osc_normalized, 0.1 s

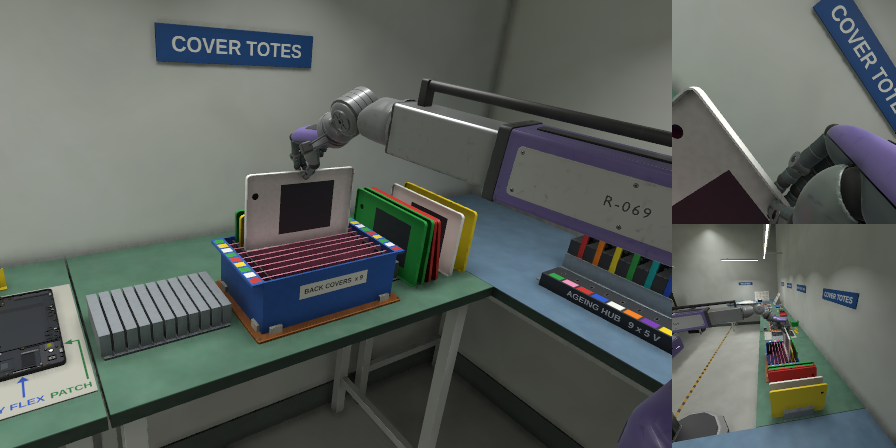R 840 101 263, 32 -20 -93, 95 11 31, 0, tips 15 42 121, 23 57 121, 6 54 122, -8 29 64, -17 31 57. Base. Camera 51 597 539, 74 -55 -38, -57 -82 9

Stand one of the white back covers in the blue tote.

[-0.001, -0.001, -0.070, -0.001, 0.001, -0.014, 1.00, 0.000, 0.000, 0.000, 0.000, 0.000, 0.000, 0.000, 0.000, 0.000, 0.000, 0.000, 0.000, 0.000, 0.000, 0.000, 0.000, 0.000, 0.000]
